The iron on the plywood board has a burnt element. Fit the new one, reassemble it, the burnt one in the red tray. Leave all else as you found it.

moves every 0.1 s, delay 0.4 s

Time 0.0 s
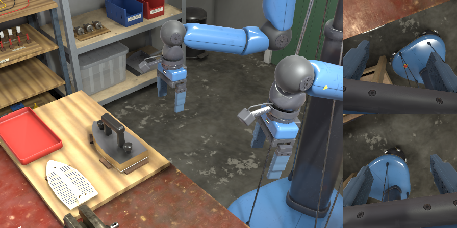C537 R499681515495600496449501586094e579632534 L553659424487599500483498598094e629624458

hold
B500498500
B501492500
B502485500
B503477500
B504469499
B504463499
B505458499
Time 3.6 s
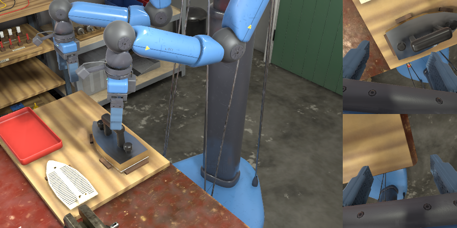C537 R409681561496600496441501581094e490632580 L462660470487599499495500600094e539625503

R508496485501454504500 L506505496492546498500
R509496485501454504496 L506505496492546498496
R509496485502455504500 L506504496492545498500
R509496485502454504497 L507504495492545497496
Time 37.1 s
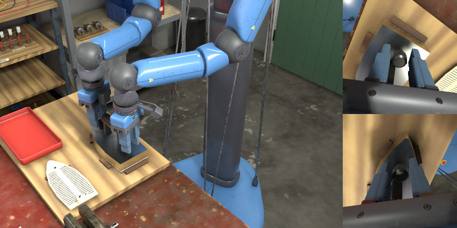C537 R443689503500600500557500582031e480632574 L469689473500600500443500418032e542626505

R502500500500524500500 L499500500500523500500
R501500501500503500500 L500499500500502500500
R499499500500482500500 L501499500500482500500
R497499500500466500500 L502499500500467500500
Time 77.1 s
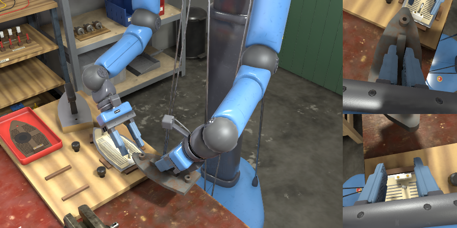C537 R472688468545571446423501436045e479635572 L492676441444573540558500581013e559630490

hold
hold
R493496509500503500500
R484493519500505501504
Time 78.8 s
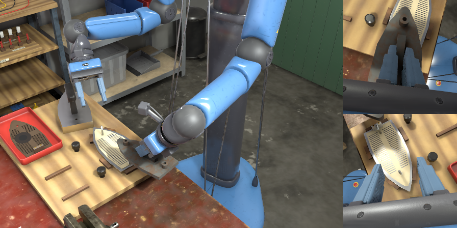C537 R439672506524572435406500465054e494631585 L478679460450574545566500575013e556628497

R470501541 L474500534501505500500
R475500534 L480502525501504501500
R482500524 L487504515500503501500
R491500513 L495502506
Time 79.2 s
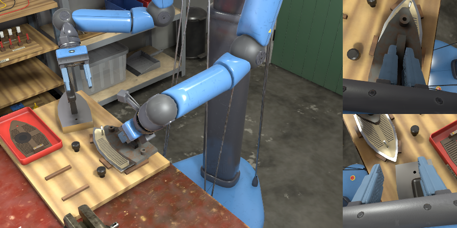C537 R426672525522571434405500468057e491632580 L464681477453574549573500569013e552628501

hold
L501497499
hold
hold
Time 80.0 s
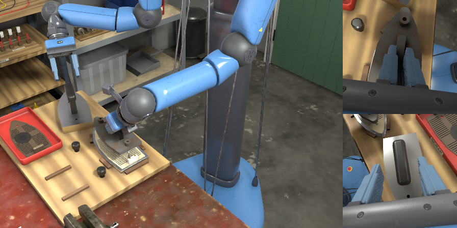C537 R414672540523572434405500467057e481632578 L455684489457573552577500564013e546627502

hold
hold
L501498500
L501499500
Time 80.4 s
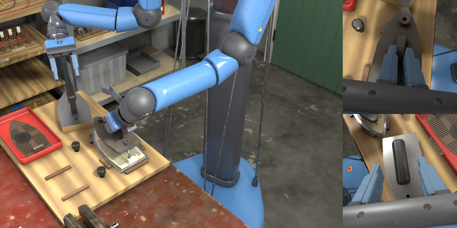C537 R414672540523572434405500467057e481632579 L454684490457573552577500564013e546627502

L501501500
L501501500
L501501500
L501502500
L501503500
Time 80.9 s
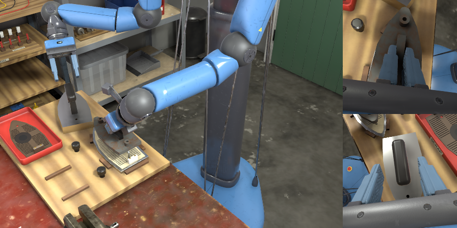C537 R414672540523572434405500467057e481632578 L454685490457573552577500564013e546627502

L501503500
hold
hold
hold
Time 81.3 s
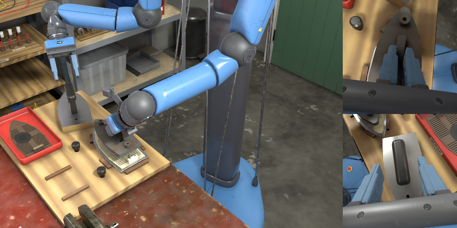C537 R414672540523572434405500467057e481632578 L455687490457573552577500564013e546627502

hold
hold
L502498500
hold
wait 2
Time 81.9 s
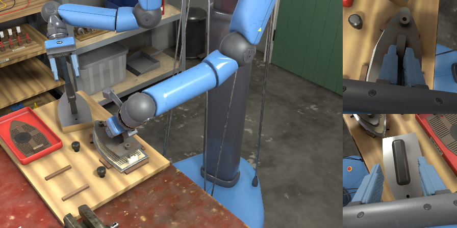C537 R414672540523572434405500467057e481632578 L455688490457573552577500564013e546627501

L501501500
L501506500
L501508500
L501508500
L501506500
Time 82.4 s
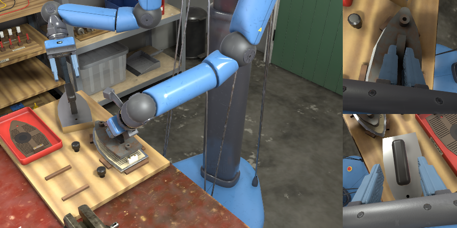C537 R414672540523572434405500467057e481632578 L455688490457573552577500564013e546627502

L501504500
L500502500
L500502500500500500516
L500501500
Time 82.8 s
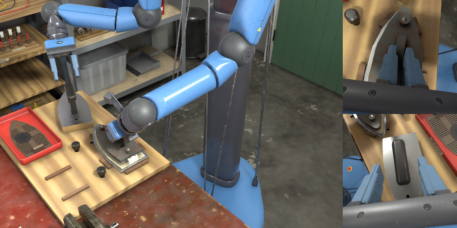C537 R414672540523572434405500467057e481632578 L455693490457573552577500564013e545626501

hold
hold
hold
hold
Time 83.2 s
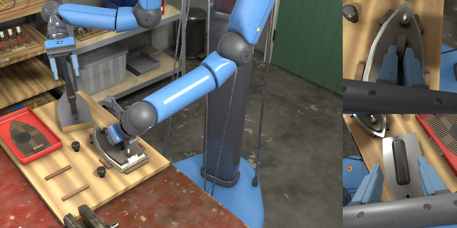C537 R414672540523572434405500467057e481632578 L455695490457573552577500564013e544626500

hold
hold
L503490497
L506480493500500500503
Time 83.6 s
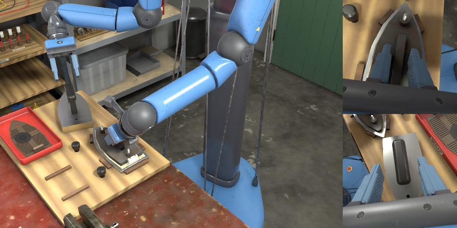C537 R414672540522572434405500467057e481632579 L455695490457573552577500564029e544626500

L511473485500498500500
R500501499500500500496 L516472477500496500508
R502508494 L520478468500493500500
R504516489500499500493 L523486462500490500505
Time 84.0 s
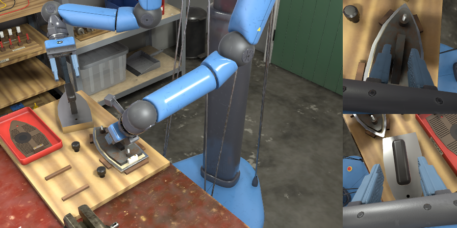C537 R414672540523572434405500467057e481632578 L456692489457573552577500564029e545626500

R505523484 L524490458500488500500
R505525482 L524491458501488500505
R505520485 L524491460501489500500
R504513490 L522492462501489501500
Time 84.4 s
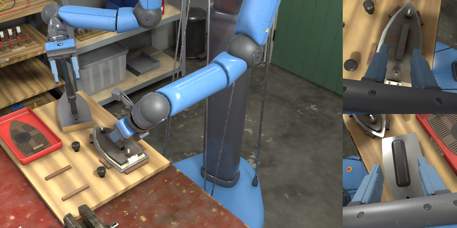C537 R414675539523572434406500467057e481632578 L463682477452574548571501570042e550628501

R503507495 L518493470501491501500
R502503497 L513494478500494501500
R501501499 L506497488500497500500
L502499496500499500503
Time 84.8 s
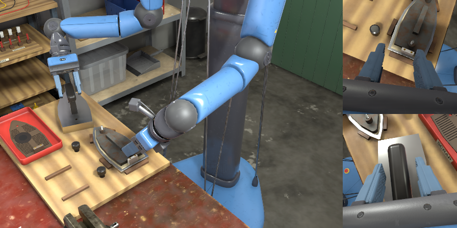C537 R416684532523572434406500466050e482632578 L474678459444573540558500582047e555629499

L500500500
R499500500500500500460
R500500500500500500460
R500499500500500500460
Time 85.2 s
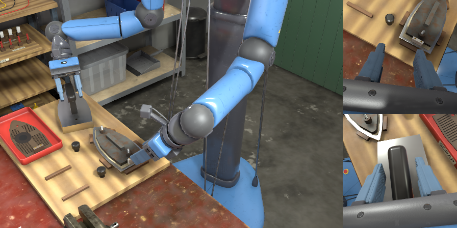C537 R417686531523572434406500467050e482632578 L478676450440572536551500586047e557628496

R500499500500500500460
R500499500500500500468
hold
R500498500
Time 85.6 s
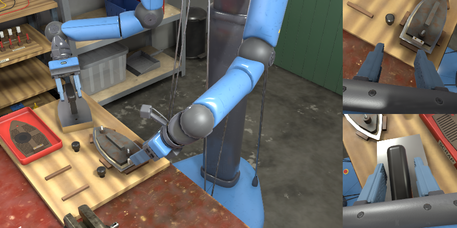C537 R417686531523572434406500467039e482632578 L478676450440572536551500586050e557628496

R500492500
R500484501
R501476501
R500471500
R500473500
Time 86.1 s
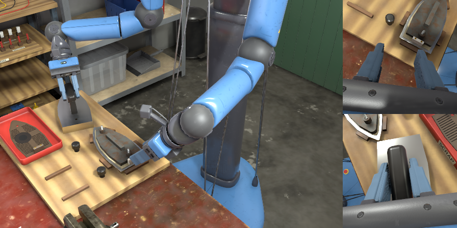C537 R417685531523572434406500467032e482632578 L478676450440572536551500586050e557628496

R500478500
R500488500
hold
R500499500
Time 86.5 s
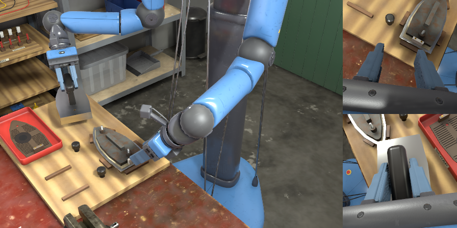C537 R417675531523572434406500467032e483632579 L478676451440572536551500586050e557628496

hold
hold
hold
hold
R501499500
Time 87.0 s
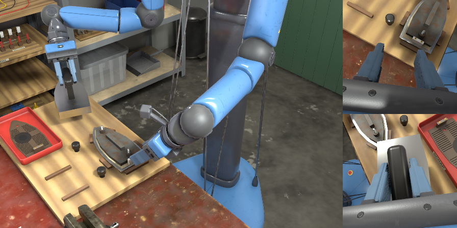C537 R417671530523572434406500467032e483632579 L478676450440572536551500586050e557628496

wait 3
R508499492500498500500
R518499482501496501500
R526498472501494501500
R532498465500492500500
R536499462500491500500
R537499461500491500500
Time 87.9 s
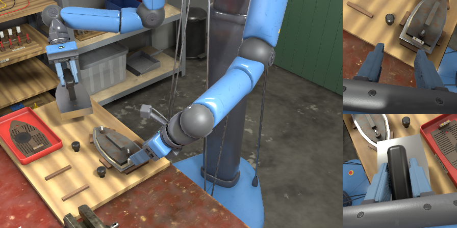C537 R419671528525572435406500465032e483632579 L478676451440572536551500586050e557628496

R537499460499491500500
R536498461499491499500
R537498461499491499500
R536498461499491500500
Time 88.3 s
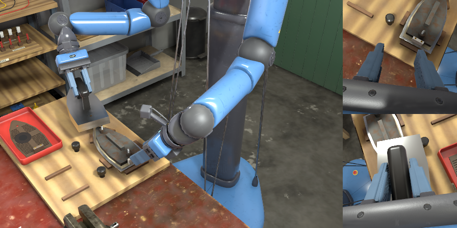C537 R434671512532573440411500454032e488632581 L478676450440572536551500586050e557628496

R533501464499492499500
R527506470499494499500
R516514482499496500500
R505518494
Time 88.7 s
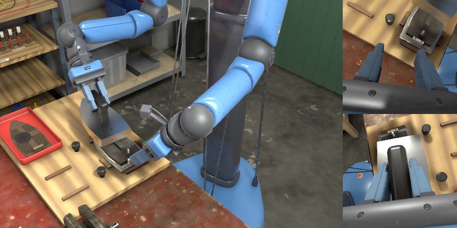C537 R450671495540573444419500442032e486632582 L478676451440572536551500586050e557628496

R499512500
hold
hold
hold
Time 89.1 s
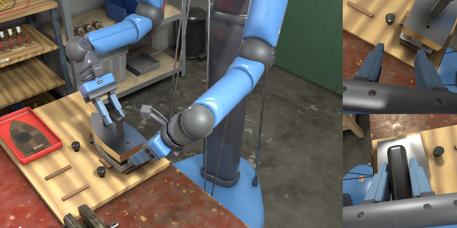C537 R460676484545572447424500435032e482632579 L478676450440572536551500586050e557628496

R501502500
R501504501
R500503501
R499501501
R499500500
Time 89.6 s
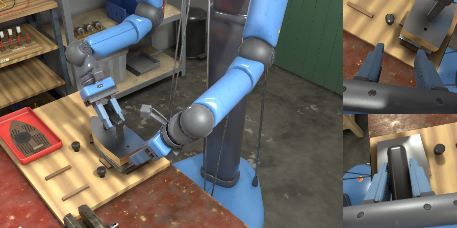C537 R459678484545572447424500435032e482632578 L478676451440572536551500586050e557628496

R500500499
R501500499
R501500500
R501501501
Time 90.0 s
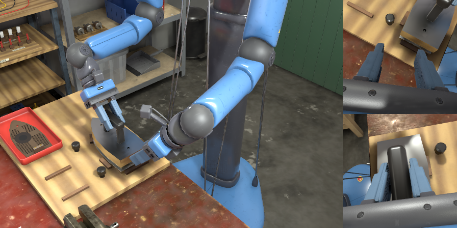C537 R459679484545572447424500435032e482632578 L478676450440572536551500586050e557628496

hold
R500503501
R499505501
R500505500
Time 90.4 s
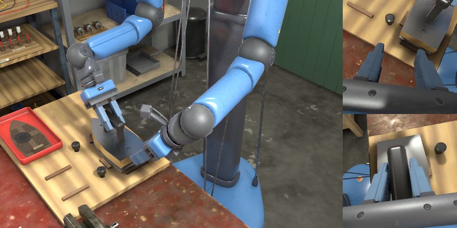C537 R460680484545572447424500435032e482632578 L478676450440572536551500586050e557628496

R500504500
hold
R500500500
hold
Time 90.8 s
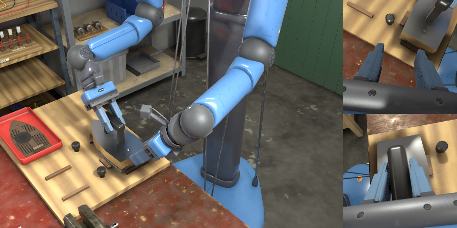C537 R460682484545572447424500435032e482632578 L478676450440572536551500586050e557628496

hold
R500500500500500500520
hold
hold
hold
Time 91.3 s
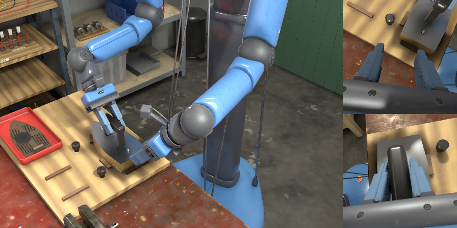C537 R460683484545572447424500435032e482632578 L478676451440572536551500586050e557628496

hold
hold
R500498502 L499500500499501500500
R496490506 L497500500493507501500
R491481511500499501500 L493500500486515503497
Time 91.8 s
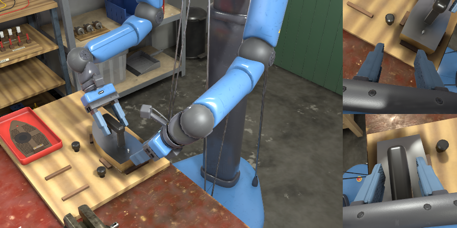C537 R459683484545572447424500435052e482632578 L478676450440572536551500586050e557628496

R483474515498495506500 L489500500479523505500
R478472517496488511497 L487500500474530505500
R475482513493477519500 L486500500472535505500
R474495507491468526500 L485501500472537505500
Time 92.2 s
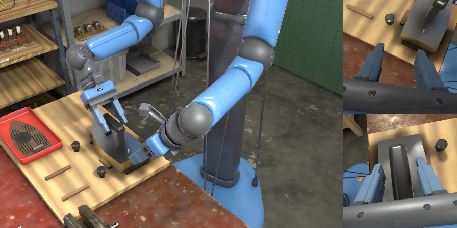C537 R458680486545572447424500435052e482632579 L477676450442574535558507581050e557628496

R474501505491464529500 L484501499473538505500
R475502505492462528500 L485501499474539504497
R475502505493461526497 L486500500476540503500
R475502505493460525495 L486500501477541501500
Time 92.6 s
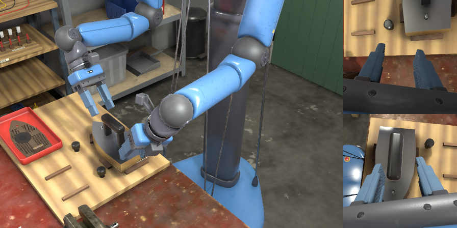C537 R449671492541577452445478419052e481632578 L472676451451582530585537537047e552627495

R476502504494459524500 L486501502478542501500
R479503502496458523500 L486502503480543500497
R483505500498457521500 L487503504481543498500
R486506497500457520496 L487503505482544497500
